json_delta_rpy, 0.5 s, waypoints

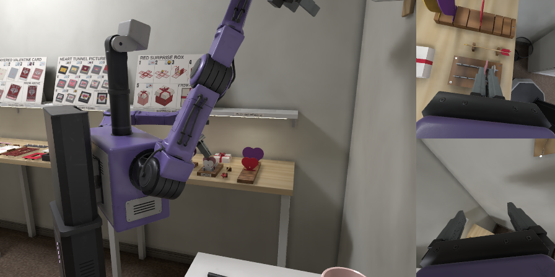R 547 -277 673, 89 -11 -44, -25 -93 -27, 94. L 526 219 91, 37 -46 -81, -78 -62 -1, 9. Base. Camera -241 -913 496, 55 80 -23, 83 -56 0

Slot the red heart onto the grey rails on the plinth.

{"right": {"position": {"x": -0.1, "y": -0.3, "z": 0.0}}, "left": {"position": {"x": 63.5, "y": -51.4, "z": 28.1}, "rotation": {"roll": 3.9, "pitch": 3.3, "yaw": 0.1}, "grip": 0.25}}
